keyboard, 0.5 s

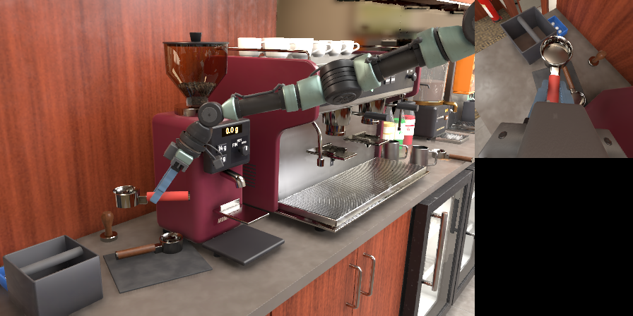R -198 380 999, -57 82 -5, -9 0 100, 23. Camera 586, 0 27 96, 100 0 0

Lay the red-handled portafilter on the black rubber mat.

> f47 x22
